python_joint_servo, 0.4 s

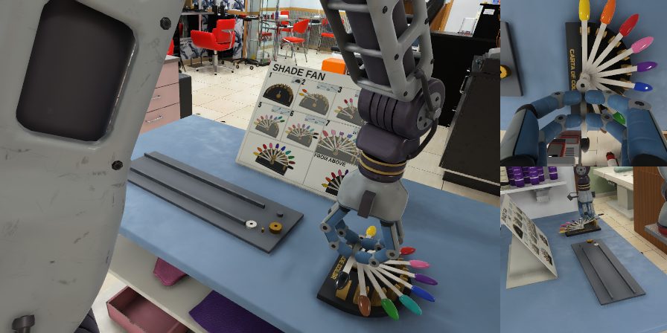R joints 22 17 121 0 42 67, 709 -164 73, 0 0 -100, 2 -100 0, 4, tips 18 -10 130, 18 10 130, -18 10 130, -18 -10 130. Torso joints 361. Base. Camera 267 -215 437, 76 45 -48, 54 -84 6
arm.servo_j([0.383, 0.290, 2.116, 0.005, 0.735, 1.162])
arm.gripper.move(0.004)
arm.move_thumb(0.018, -0.010, 0.130)
arm.move_index(0.018, 0.010, 0.130)
arm.move_middle(-0.018, 0.010, 0.130)
arm.move_ring(-0.018, -0.010, 0.130)
torso.move(0.361)
base.move(0.000, 0.000, 0.000)

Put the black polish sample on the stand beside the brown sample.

arm.servo_j([0.386, 0.302, 2.121, 0.001, 0.717, 1.188])
arm.gripper.move(0.000)
arm.move_thumb(0.018, 0.003, 0.121)
arm.move_index(0.018, -0.010, 0.116)
arm.move_middle(-0.018, -0.010, 0.116)
arm.move_ring(-0.018, 0.011, 0.115)
